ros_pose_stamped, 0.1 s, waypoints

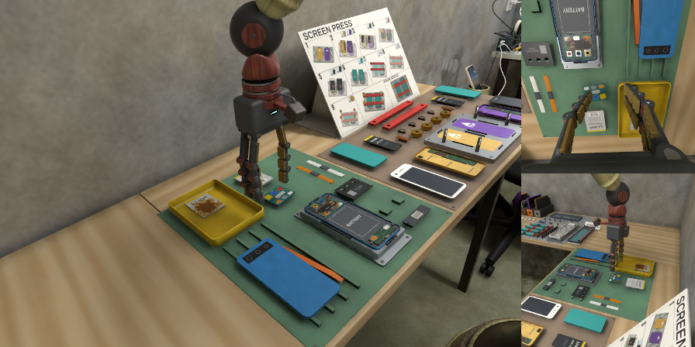R 695 159 65, 1 0 -100, 46 89 0, 66. Camera 479 691 437, 34 -78 -52, -93 -35 -9
pose: {position: {x: 0.6949, y: 0.1589, z: 0.0653}, orientation: {x: 0.236, y: 0.972, z: 0.000, w: 0.006}}
gripper: {position: 0.0664}

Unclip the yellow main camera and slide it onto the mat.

pose: {position: {x: 0.6480, y: 0.1489, z: 0.0625}, orientation: {x: 0.239, y: 0.971, z: -0.002, w: -0.001}}
